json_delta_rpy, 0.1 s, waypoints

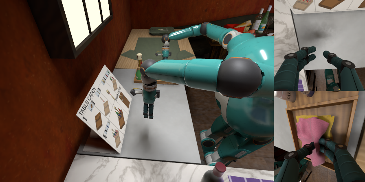R 411 -435 57, -1 43 -90, 2 -90 -44, 1, tips 0 -15 145, 12 3 146, -12 2 147. L 506 194 178, -1 0 -100, -10 -99 0, 18, tips 0 18 146, 12 -17 146, -12 -17 146. Base. Camera 484 718 711, 11 -78 -61, -99 -11 -4

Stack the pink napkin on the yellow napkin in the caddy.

{"right": {"position": {"x": 0.0, "y": -3.3, "z": -2.9}, "rotation": {"roll": -0.2, "pitch": 0.1, "yaw": 0.0}, "grip": 0.06, "thumb": {"thumb_x": 0.0, "thumb_y": -0.5, "thumb_z": -0.5}, "index": {"index_x": 0.0, "index_y": 9.7, "index_z": -0.5}, "middle": {"middle_x": 0.0, "middle_y": 11.1, "middle_z": -0.6}}, "left": {"position": {"x": -0.3, "y": 0.0, "z": -0.3}, "rotation": {"roll": -0.1, "pitch": 0.2, "yaw": 0.2}, "grip": 0.15, "thumb": {"thumb_x": 0.0, "thumb_y": 0.7, "thumb_z": 0.1}, "index": {"index_x": 0.0, "index_y": -0.4, "index_z": 0.1}, "middle": {"middle_x": 0.0, "middle_y": 0.3, "middle_z": -0.1}}, "base": {"forward": -0.2, "left": 0.2, "turn_left": 0.0}}
